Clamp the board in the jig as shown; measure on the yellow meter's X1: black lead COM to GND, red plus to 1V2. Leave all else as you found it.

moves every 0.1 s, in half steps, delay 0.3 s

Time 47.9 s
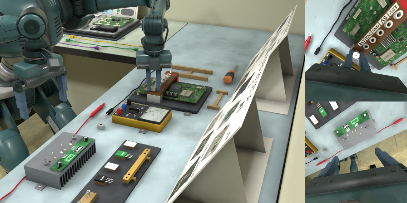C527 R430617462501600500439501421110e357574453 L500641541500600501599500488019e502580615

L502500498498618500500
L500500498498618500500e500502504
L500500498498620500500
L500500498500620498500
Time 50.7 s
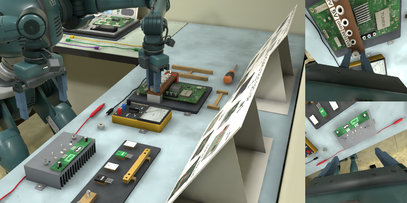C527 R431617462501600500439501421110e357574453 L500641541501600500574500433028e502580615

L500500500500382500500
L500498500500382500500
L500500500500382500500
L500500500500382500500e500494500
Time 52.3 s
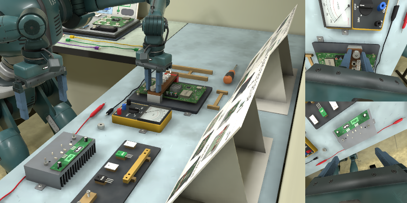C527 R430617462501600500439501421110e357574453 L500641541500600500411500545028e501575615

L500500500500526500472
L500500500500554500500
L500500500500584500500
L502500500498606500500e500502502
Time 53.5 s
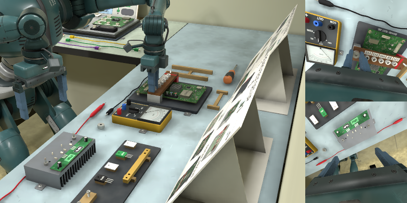C527 R430617462501600500439501421110e357575453 L500641541500600501554500584020e501578615

L502500500500620498500
L502500500500618500500e500504500
L502500498500618500500
L502500498498618500500e500502500
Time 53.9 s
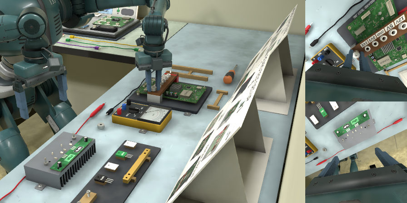C527 R430617462501600500439500421110e357574453 L500641541500600501599500510020e502580615

L502500498498618500500
L502500498500618498500
L502500498500618498500e500502500
L502500498498614500500
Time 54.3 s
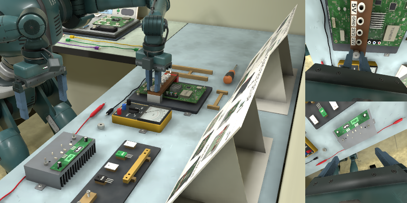C527 R430617462501600500439501421110e357574453 L500641541500600501571500430020e502581615

L500500500500496500500
hold
hold
hold
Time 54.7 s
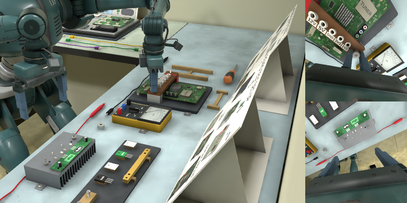C527 R431617462501600500439501421110e357574453 L500641541500600501527501404021e502582615

L500500500500500500500
hold
L500500500500506500500
L500500500500516500500
L498500500500524500500
L498500500500526500500
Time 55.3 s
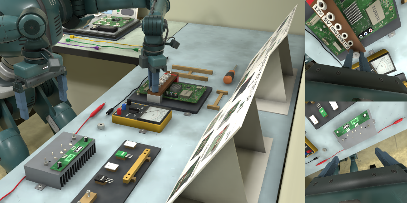C527 R430617462501600500439501421110e357574453 L500641541501600501536501407019e502582615

L500500500500518500500
L500500500
L500500500500504500500
hold
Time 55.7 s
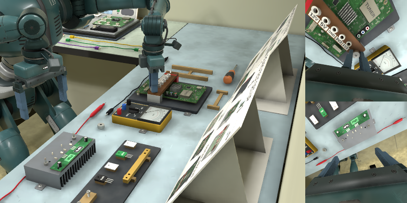C527 R430617462501600500439501421110e357574453 L500641541501600501522501402020e502582615

hold
L500500500500512500500
L500500500500526502500
L500500500500526502500e500496498
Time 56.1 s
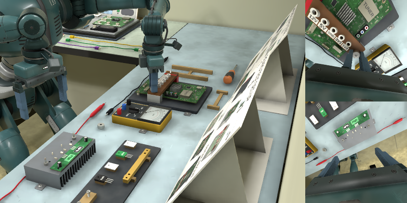C527 R430617462501600500439501421110e357574453 L500641541501600501520500402020e502582615

hold
hold
hold
L500500500500500500510
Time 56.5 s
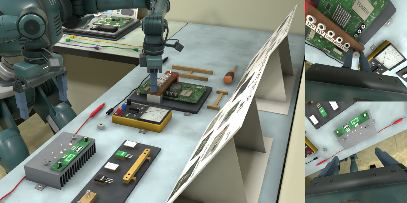C527 R431617462501600500439501421110e357574453 L500641541500600501507501400020e502582615

hold
hold
hold
hold
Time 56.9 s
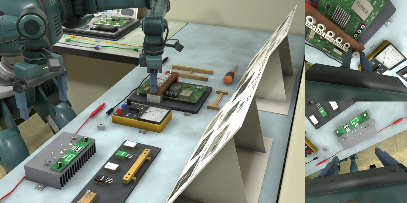C527 R430617462501600500439501421110e357574453 L500641541500600501507501400030e502582615

hold
L500482500500500498506
L498460498500498498500
L492442492500486500500
L485434483500470502500
L471434467502450500500e488458464
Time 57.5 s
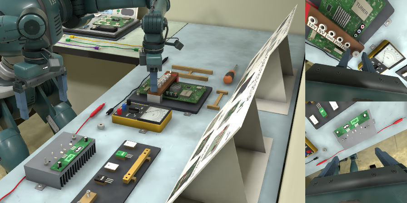C527 R430617462501600500439501421110e357574453 L500637541501600501507500400036e502580615

L454438454502436500500
L439450439500430500500
L431466429500430500500
L425488425500430500500
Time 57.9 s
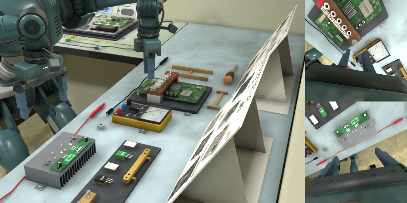C527 R430617462501600500439500421110e357574453 L493623534500600501540501409036e499572608

L422508421500430500500e464484417
L425528423498430500500
L429546427498430500500
L437568435498432502500
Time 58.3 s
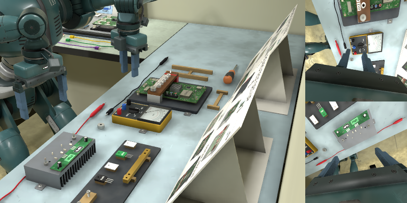C527 R430617462501600500439500421110e357574453 L477619518500600501581501441036e493568590

L448580444500436500500
L462584460500444500500e474534455
L473578473498454500500e483534469
L485560487498468500500e491526482
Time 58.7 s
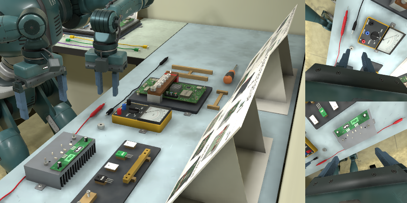C527 R430617462501600500439500421110e357574453 L464633503500600501599500488036e485573575

L492540492500480500500
L498520496
L500506500498498500500
hold
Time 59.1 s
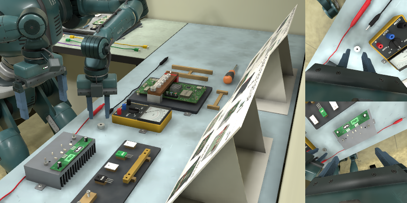C527 R431617462501600500439500421110e357574453 L460646499500600500599500514036e482578569

L500500500
hold
hold
hold
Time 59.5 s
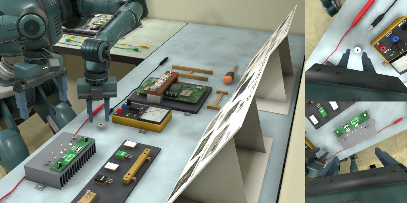C527 R430617462501600500439501421110e357574453 L460647499500600500599500515036e482579570

L500502502500500500496
L502506504
L504510504
L504510504
L502510502
L502512502
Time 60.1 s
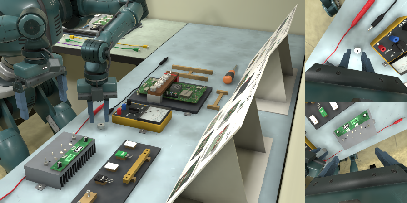C527 R430617462501600500439501421110e357574453 L460648500500600500599500515032e483579570

L502512502
L500510500
L500510500
L500512500
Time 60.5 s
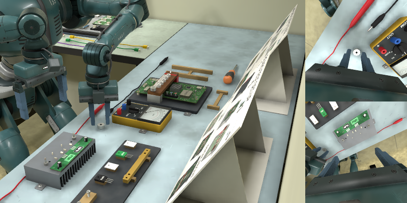C527 R430617462501600500439501421110e357574453 L460651500500600500599500515032e483581570

L500512500
L500512500
L500512500
L500512500
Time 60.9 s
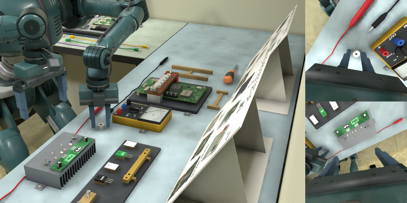C527 R430617462501600500439501421110e357574453 L460653500500600500599500515032e483582570

L500500500
hold
hold
hold
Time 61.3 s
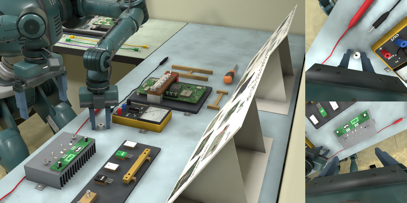C527 R430617462501600500439501421110e357574453 L460654500500600500599500515032e483583570

hold
hold
L500500500500500500468
hold
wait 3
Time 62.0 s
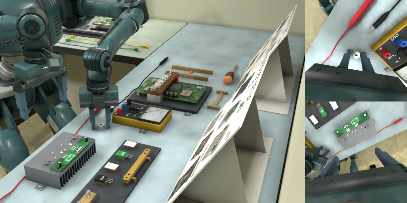C527 R430617462501600500439501421110e357574453 L460654500500600500599500515023e483583570

hold
hold
L500484500
L500464500
L506448506500488500500
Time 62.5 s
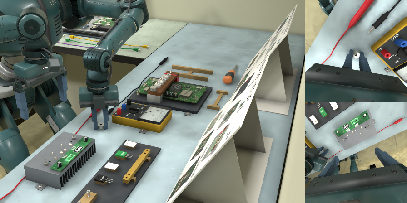C527 R430617462501600500439501421110e357574453 L460654500500600500599500515019e483583570

L511438516502472500500
L523428533502450500500e520452537
L536422552500432500500e528444555
L549426568500424500500e535446575
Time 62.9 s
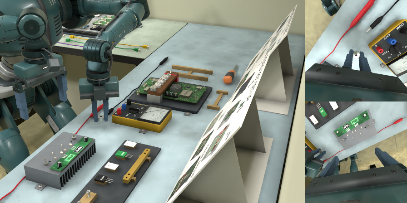C527 R430617462501600500439501421110e357574453 L462644502500600500597500525019e484578572

L556436580502422502500e536456587
L560448587502424502500e532462593
L564458591502428500500
L566468593502430500500
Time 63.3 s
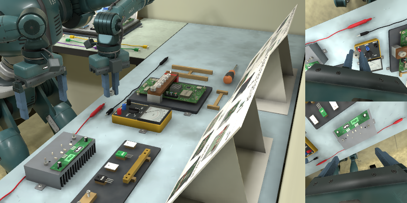C527 R430617462501600500439501421110e357574453 L471628516500600499570500571019e491566588

L566478595502430500500
L568488597502430500500e513492604
L568494597502430500500e504494602
L566500597502430500500
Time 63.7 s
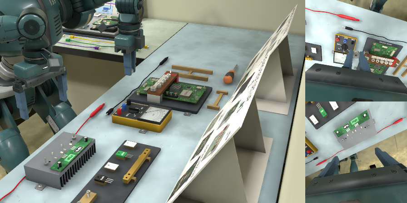C527 R430617462501600500439501421110e357574453 L485621536500600499524501597019e497562610

L566506595500428500500
L568516593500424500500
L566526591502422500500
L558534584502420500500e487522571
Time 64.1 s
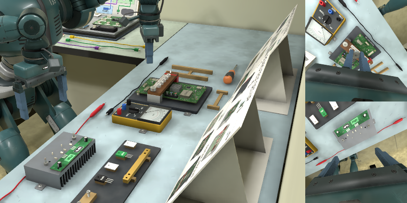C527 R430617462501600500439501421110e357574453 L500620557500600499471501596019e497563632

L549542572500420500500e487522559
L536542550500430498500
L523538531502444500500
L511532516500466500500
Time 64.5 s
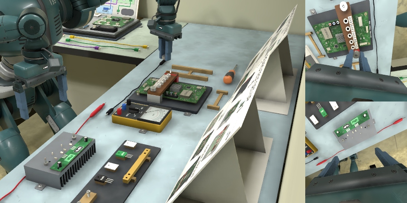C527 R430617462501600500439501421110e357574453 L512628575500600499422500562019e495568648

L504530508500486500500
L502520502
hold
hold
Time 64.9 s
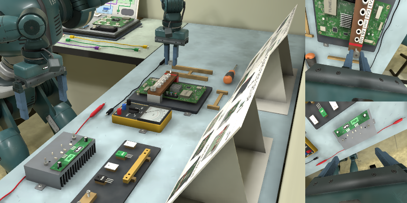C527 R430617462501600500439501421110e357574453 L515635580500600500407500538019e494572651

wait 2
L498502500
L498506500
L498508502
L500510502
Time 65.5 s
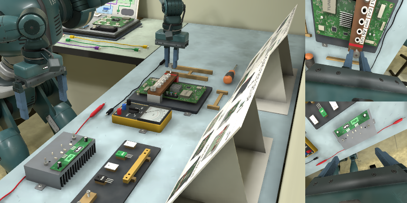C527 R430617462501600500439501421110e357574453 L515636580500600500407500538019e494572651

L500510500
L500510500
L500510500
L500510500
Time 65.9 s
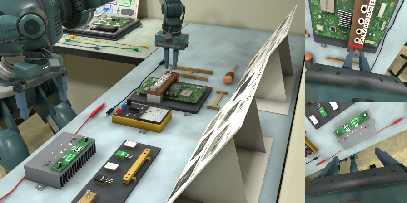C527 R430617462501600500439501421110e357574453 L515638580500600500407500538019e495573651

L500510500
L498512500
L498510500
L500500500
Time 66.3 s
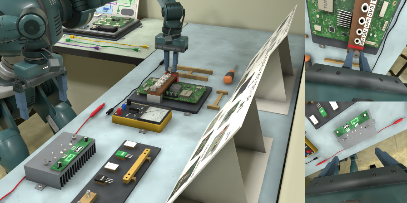C527 R430617462501600500439501421110e357574453 L515641580500600500407500538019e495574651

hold
hold
hold
hold
hold
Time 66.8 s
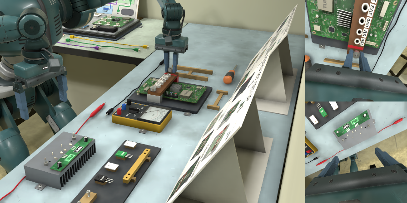C527 R430617462501600500439501421110e357574453 L515641580500600500407500538019e495574651

L498500500500548500500
L498500500498598500500
L498500500498616500500e500502500
L498500500500618500500
L498500500500620500500
L498500500498620500500e500506502
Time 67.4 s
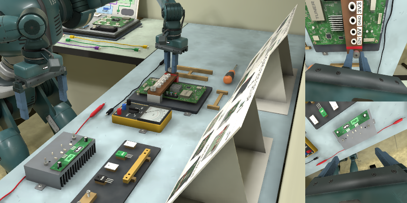C527 R431617462501600500439501421110e357574453 L515641580500600500434500575019e495575651

L498500500498620500500
L498500500500620500500e500500500
L498500500500618500500
L498502500498618500500
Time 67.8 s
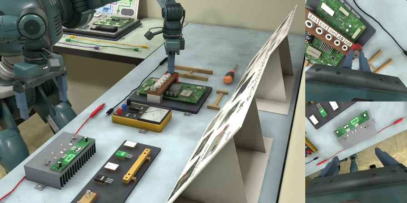C527 R431617462501600500439501421110e357574453 L515641580500600500517500599019e495576651

L498502502498620500500e500502500
L498502502500620500500
L498502502500618500500
L498502502500618500500e500502500
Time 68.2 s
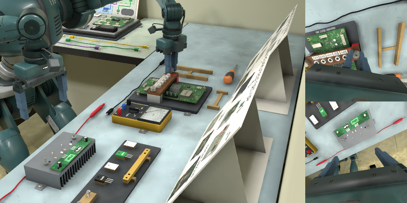C527 R430617462501600500439501421110e357574453 L515641580500600500587500549019e495576651

L500502502500618500500
L500502502500618500500
L500502502498618500500e500502500
L500502502498618500500
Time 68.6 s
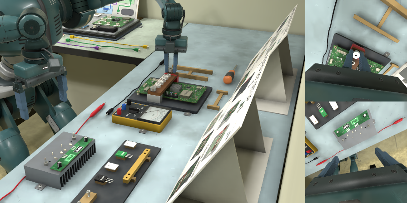C527 R430617462501600500439501421110e357574453 L515641580500600500593500464019e495577651

L500502502498618498500
L500502500500618498500e500502500
L500502500500618500500
L500502500498618500500
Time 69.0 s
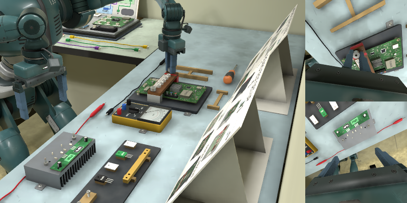C527 R430617462501600500439501421110e357574453 L515641580500600500531500405019e495578652

L500502500498620500500e500502500
L500502500500612500500
L500502500498570500500
hold
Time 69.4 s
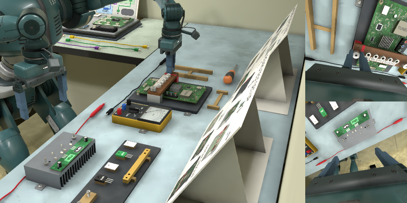C527 R430617462501600500439501421110e357574453 L515641580500600500446500416019e495578652

L500502500500504500500
hold
L500502500500494500510
L500502500500474500500
